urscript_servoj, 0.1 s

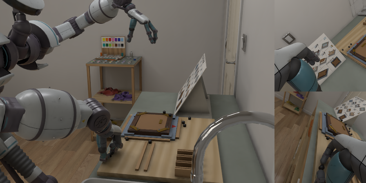R joints 118 68 -109 124 98 -38 -29, 554 -183 17, 0 3 -100, 26 97 3, 9, tips 24 38 133, 26 79 135, 9 55 93. L joints 83 95 -27 119 98 -76 14, 553 475 371, 0 0 -100, -97 25 0, 119, tips 21 14 152, 30 -130 154, 6 -130 154. Torso joints 417. Base. Camera 855 -1153 574, -19 94 -29, 98 19 -2
servoj([2.0626, 1.1925, -1.9009, 2.1589, 1.7024, -0.6627, -0.5100]) # right
rq_move(236) # right
set_thumb([0.024, 0.038, 0.133]) # right
set_index([0.026, 0.079, 0.135]) # right
set_middle([0.009, 0.055, 0.093]) # right
servoj([1.4461, 1.6618, -0.4713, 2.0791, 1.7051, -1.3215, 0.2367]) # left
rq_move(0) # left
set_thumb([0.021, 0.014, 0.152]) # left
set_index([0.030, -0.130, 0.154]) # left
set_middle([0.006, -0.130, 0.154]) # left
set_torso([0.417])
set_base([0.000, 0.000, 0.0000])

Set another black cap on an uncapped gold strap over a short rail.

servoj([2.0612, 1.1927, -1.9022, 2.1584, 1.7004, -0.6613, -0.5101]) # right
rq_move(246) # right
set_thumb([0.025, 0.041, 0.131]) # right
set_index([0.027, 0.074, 0.133]) # right
set_middle([0.009, 0.054, 0.089]) # right
servoj([1.4462, 1.6610, -0.4706, 2.0792, 1.7047, -1.3225, 0.2373]) # left
set_base([0.000, 0.000, -0.0002])
